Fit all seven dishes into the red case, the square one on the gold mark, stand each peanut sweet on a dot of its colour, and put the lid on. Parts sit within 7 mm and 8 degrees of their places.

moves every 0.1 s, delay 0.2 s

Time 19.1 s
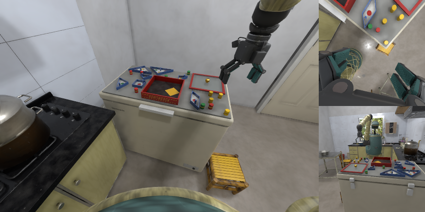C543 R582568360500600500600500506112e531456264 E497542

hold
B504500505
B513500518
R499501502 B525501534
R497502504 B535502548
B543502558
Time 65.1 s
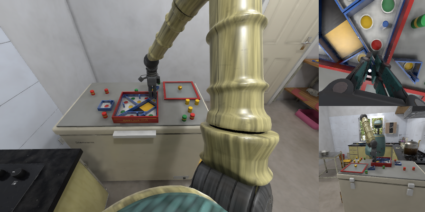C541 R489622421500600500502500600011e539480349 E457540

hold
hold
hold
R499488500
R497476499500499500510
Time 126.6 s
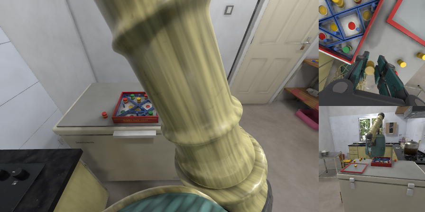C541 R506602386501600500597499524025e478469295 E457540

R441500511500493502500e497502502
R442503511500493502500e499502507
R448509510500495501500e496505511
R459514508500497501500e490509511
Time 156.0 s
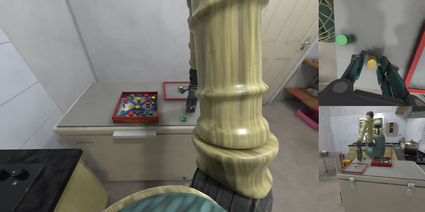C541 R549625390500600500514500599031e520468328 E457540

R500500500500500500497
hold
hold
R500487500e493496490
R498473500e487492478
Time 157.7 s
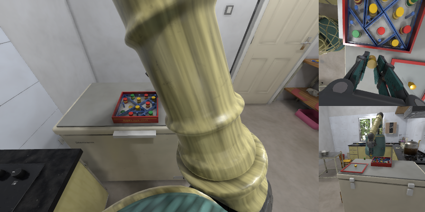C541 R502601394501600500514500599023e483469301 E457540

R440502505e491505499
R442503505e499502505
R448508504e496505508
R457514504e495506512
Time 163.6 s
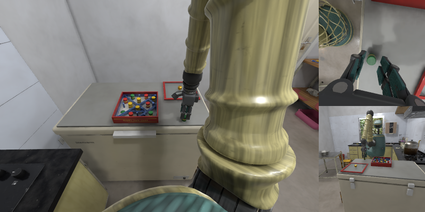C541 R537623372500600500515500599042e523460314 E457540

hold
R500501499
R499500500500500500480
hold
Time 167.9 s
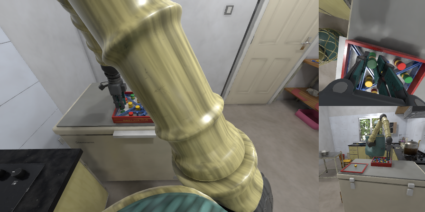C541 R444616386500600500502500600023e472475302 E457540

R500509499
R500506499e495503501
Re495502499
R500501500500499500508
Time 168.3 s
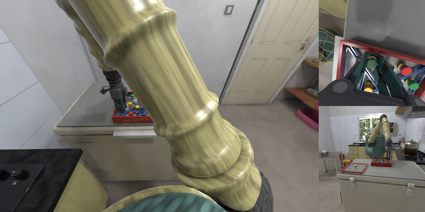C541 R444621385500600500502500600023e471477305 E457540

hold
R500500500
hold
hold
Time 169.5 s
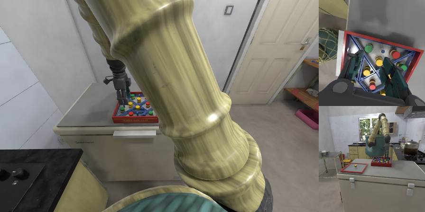C541 R453608391499600500504500600054e476472302 E457540

R548500533500506500500e521500528
R549501533500506500500e519502528
R549501533500506499500e519503527
R548500533501506499500e520504527
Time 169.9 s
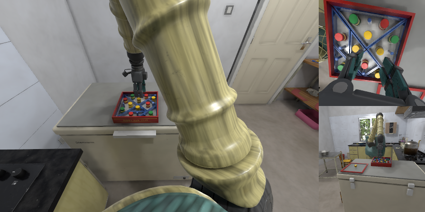C541 R477607408499600500515500599054e487472315 E457540

R548500533501506500500e521505527
R549500533501506500500e521506527
R549500533501506499500
R548501533500506499500
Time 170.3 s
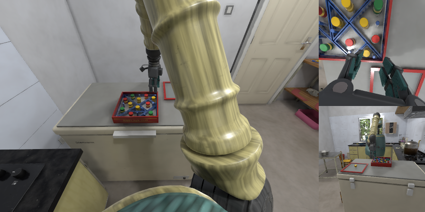C541 R499607422499600500524500597054e498474328 E457540

R548500533500506499500e522510528
R548500533501506500500e521511526
R547501532501506500500
R545505530500506499500
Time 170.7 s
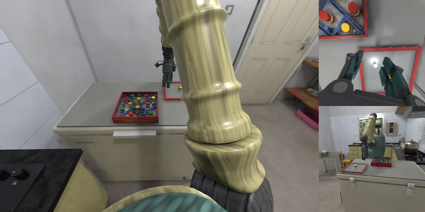C541 R517607435500600500532500595054e506477337 E457540

R541509528501505499500
R530513521
R520514513e509512516
R510511507
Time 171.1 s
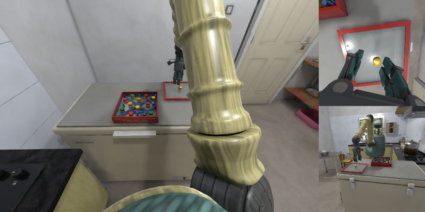C541 R537610448500600500539500592054e516483349 E457540

R504508503
R501505500
R500503499500500500500
hold
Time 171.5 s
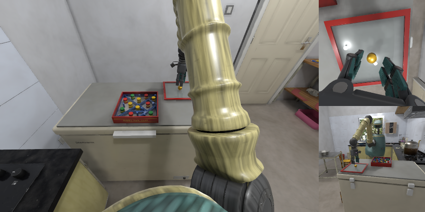C541 R541615451500600501539499592054e520487355 E457540

hold
hold
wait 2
R499507500
R499514500
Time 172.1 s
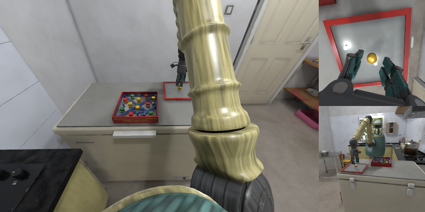C541 R541616451500600500539500592054e520487355 E457540

R500519500
R500519500
R500514499
R499509499
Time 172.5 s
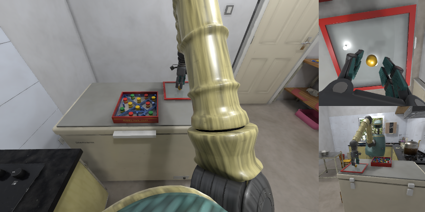C541 R541621452500600500539500592054e520490358 E457540

hold
R500500499
R500499499500500500466
hold
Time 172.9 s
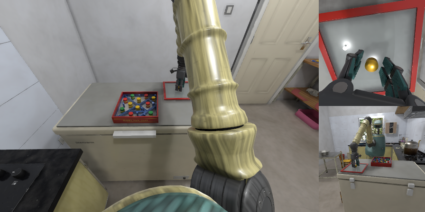C541 R541626452500600500539500592055e521492360 E457540

hold
hold
hold
hold
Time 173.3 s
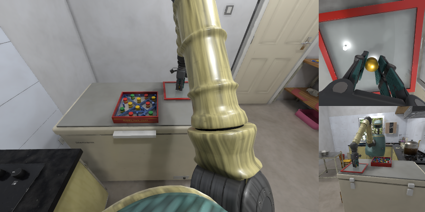C541 R541626451500600500539500592029e521492360 E457540

R500487500
R499474499e495490489
R494460495e491484481
R487453490e489479475
R475458481e482478470
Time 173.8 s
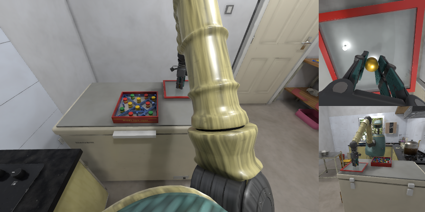C541 R540619451500600500539500592029e519487355 E457540

R463471472499499499500
R455484468
R453492466
R453497465e469490471
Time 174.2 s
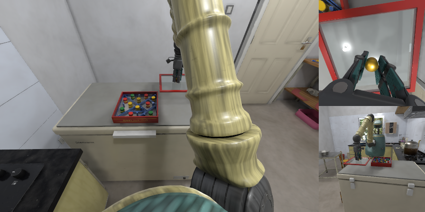C541 R530604444500600500539500592029e512480345 E457540

R453499465
R451500465499500500500
R452500465
R453499466499500500500e470497470
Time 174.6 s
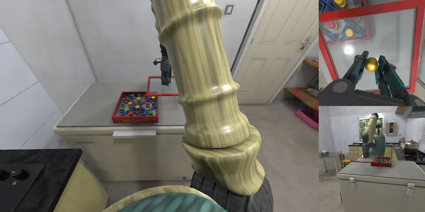C541 R510603429501600500539500592029e499475331 E457540

R453499465
R452500465
R454501466500500500500e473501470
R459506470
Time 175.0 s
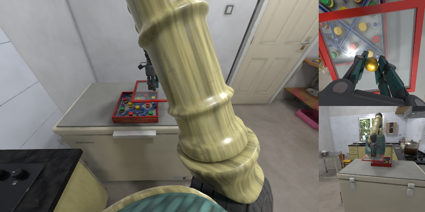C541 R486603412501600499539500592029e484473314 E457540

R465511476499500500500
R477512484499500500500
R487511491
R494507495
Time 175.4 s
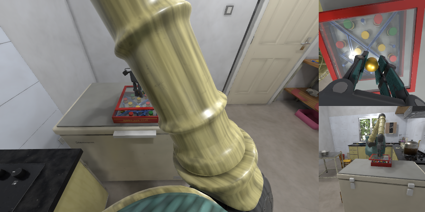C541 R470607400502600499539500592029e475474306 E457540

R497505497
R499503499
R500502500
hold
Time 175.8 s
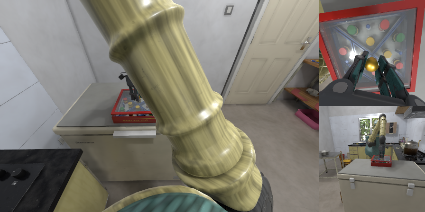C541 R467610398502600499539501592029e474475306 E457540

hold
hold
R501500500
R501502500
R500502500
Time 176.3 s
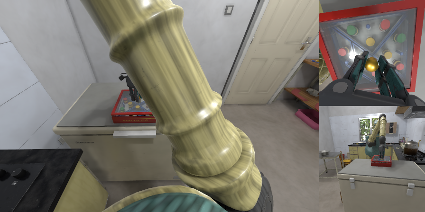C541 R467611398502600499539501592029e474475307 E457540

R499501500
R498500500
R498500501
R499500501
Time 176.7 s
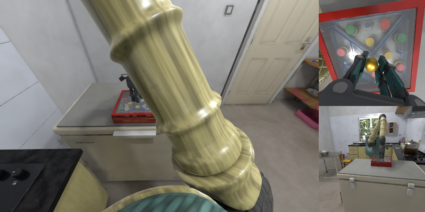C541 R467613398502600499539501592029e474476308 E457540

R500500500
R500501500e497502500
R500502499
R501503499501500501500
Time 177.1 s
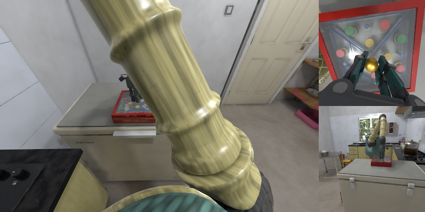C541 R466613398502600499539501592029e473477308 E457540

R502503498502500502500
R501502499
hold
hold
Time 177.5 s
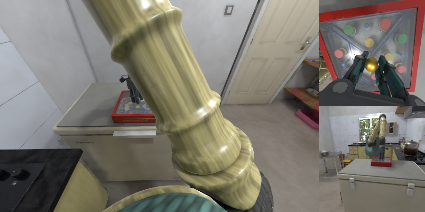C541 R467615398500600500539500592029e474476309 E457540

R500502500500500500521
hold
hold
hold
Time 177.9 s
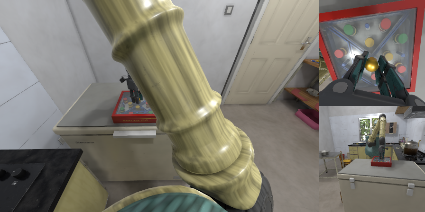C541 R467615398500600500539500592032e474476309 E457540

hold
hold
hold
R500488499
R500478499
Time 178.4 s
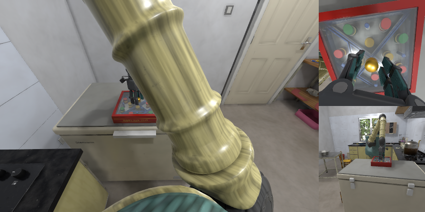C541 R467615398500600500539500592050e474476309 E457540

R500482499e512491495
Re522491507
Re528490514
Re528491514
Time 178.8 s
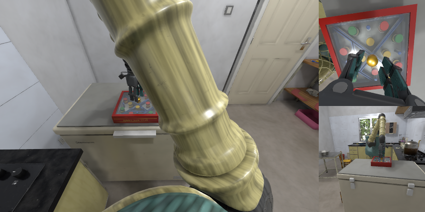C541 R467609398500600500539500592050e480472308 E457540

Re528492514
Re528494514
Re528495514
Re528496515
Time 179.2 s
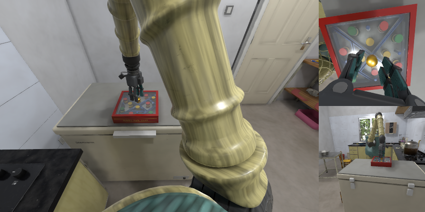C541 R467609398500600500539500592050e489469312 E457540

Re527497514
Re526498514
Re527499515
Re527500515
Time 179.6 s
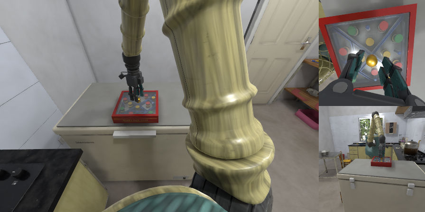C541 R467609398500600500539500592050e501467318 E457540

Re527501515
Re527502515
Re526503515
Re526504516
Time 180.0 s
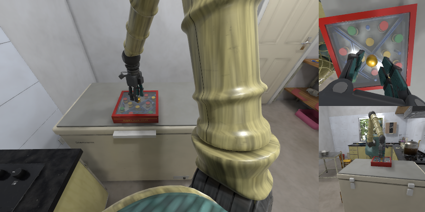C541 R467609398500600500539500592050e516467326 E457540

Re526505516
Re526506516
Re527508517
Re527509517
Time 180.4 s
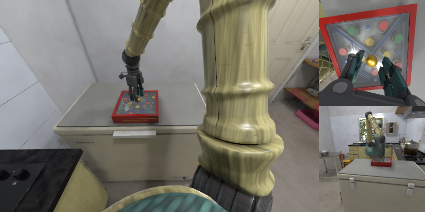C541 R467609398500600500539500592050e527469333 E457540

R500500500500499500500e527510517
Re527511518
Re527512518
Re527514518
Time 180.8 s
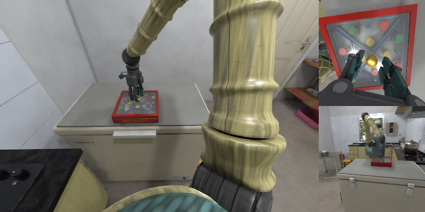C541 R467609398500600500539500592050e536472339 E457540

Re527516519
Re527517519
Re526519519
Re526521519
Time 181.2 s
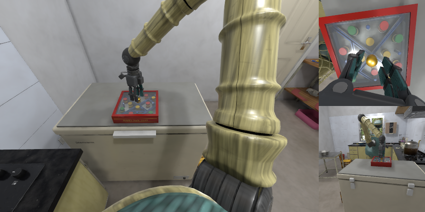C541 R467609398500600500539500592050e548479347 E457540

Re525523519
Re524524519
Re524526520
Re523527520
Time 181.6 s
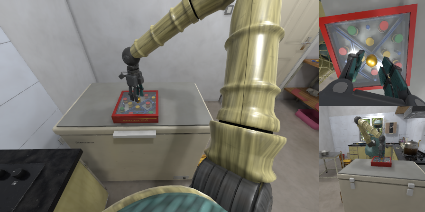C541 R467609398500600500539500592050e559487355 E457540

Re521528519
Re520530518
R499499499e519531517
Re517531517
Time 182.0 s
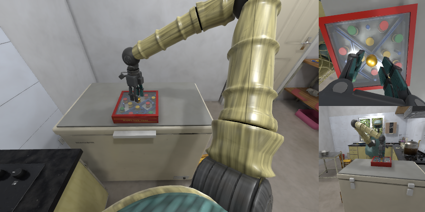C541 R467610398500600500539500592050e570499363 E457540

Re515531517
Re515531515
Re512531514
Re510532514
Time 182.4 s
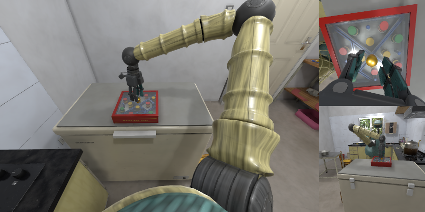C541 R467609398500600500539500592050e577513371 E457540

R499499499500500500540e509531513
R501488497500500500540e508517505
R503472494500500500540e509501497
R507462484500500500536e513493491
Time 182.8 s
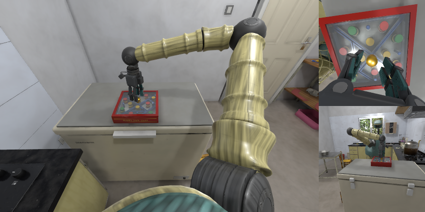C541 R467607397500600500539500592076e583527376 E457540

R513461474e519493488
R519465465e524496486
R522469459e526499486
R522472457e525502487
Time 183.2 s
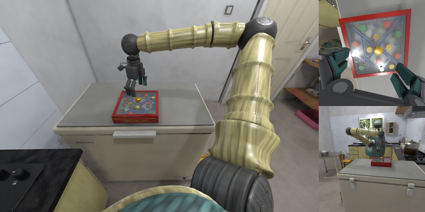C541 R473591387499600501539500592112e592525372 E457540

R521474459e522511493
R518479466e516515498
R513486477e510508498
R506493487e504502498
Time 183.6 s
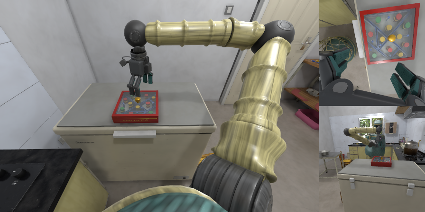C541 R481581372499600501539499592112e600527369 E457540

hold
R500499498
R500500500
hold
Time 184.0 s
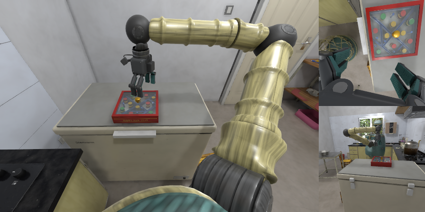C541 R483578367500600500539500592112e604530368 E457540

hold
hold
hold
hold
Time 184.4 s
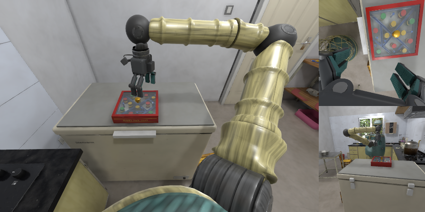C541 R484578367500600500539500592112e603530368 E457540

hold
hold
hold
hold
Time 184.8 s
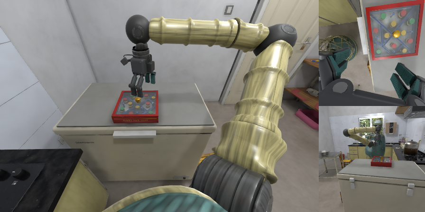C541 R484578367500600500539500592112e603530368 E457540

done
